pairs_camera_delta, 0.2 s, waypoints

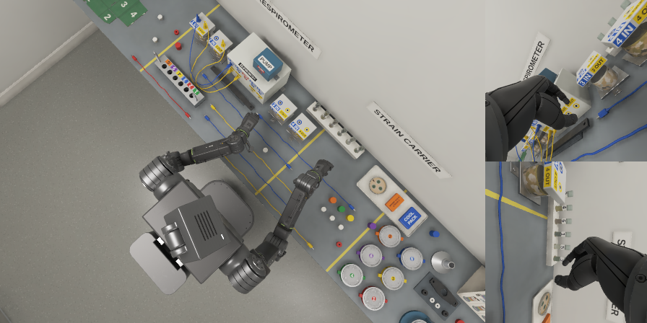R 387 38 1276, 65 24 72, 24 -96 11, 12, tips 13 22 105, 13 56 106, 5 36 63, -9 34 55, -18 33 50. L 54 -205 1344, 9 -37 92, -60 72 35, 13, tips 13 -22 104, 12 -57 105, 5 -36 62, -8 -34 56, -18 -33 50. Base. Camera 1428, 0 -14 -99

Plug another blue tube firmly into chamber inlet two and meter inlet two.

R: position x=+25 y=+25 z=+11 rotation rx=-2.0 ry=+3.0 rz=+10.7 grip=-1 thumb thumb_x=-1 thumb_y=+0 thumb_z=+0 index index_x=+0 index_y=+0 index_z=+0 middle middle_x=+0 middle_y=+0 middle_z=+0 ring ring_x=+0 ring_y=+0 ring_z=+0 little little_x=+1 little_y=+0 little_z=-1 | L: position x=-11 y=+19 z=+18 rotation rx=+5.0 ry=-10.2 rz=-0.1 grip=-1 thumb thumb_x=+0 thumb_y=+1 thumb_z=+0 index index_x=+0 index_y=+0 index_z=+0 middle middle_x=+0 middle_y=+0 middle_z=+0 ring ring_x=+0 ring_y=+0 ring_z=-1 little little_x=+0 little_y=+0 little_z=+0 | base forward=+0 left=+0 turn_left=+0.0
